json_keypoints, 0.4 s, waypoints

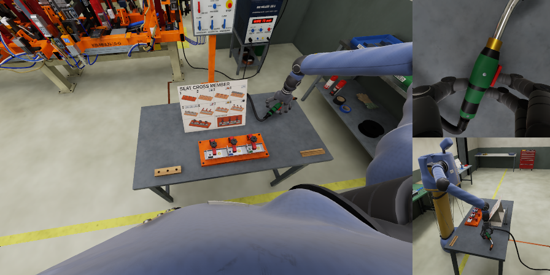R 778 -603 35, 6 -1 -100, -62 -78 -2, 37, tips 0 -34 160, 15 35 163, -15 16 160. Base. Head -8 58. Camera 127 -20 842, 52 -7 -85, -14 -99 -1
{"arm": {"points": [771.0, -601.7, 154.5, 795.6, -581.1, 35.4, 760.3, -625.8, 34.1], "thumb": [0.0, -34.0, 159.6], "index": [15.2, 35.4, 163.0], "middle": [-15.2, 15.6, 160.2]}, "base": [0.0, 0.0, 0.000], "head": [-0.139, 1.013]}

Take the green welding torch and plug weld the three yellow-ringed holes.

{"arm": {"points": [716.9, -639.7, 177.8, 734.7, -598.1, 64.7, 722.0, -637.0, 56.1], "thumb": [0.0, -20.1, 153.2], "index": [15.2, 25.3, 158.9], "middle": [-15.2, 3.6, 153.9]}, "base": [-0.1, 0.0, 0.000]}
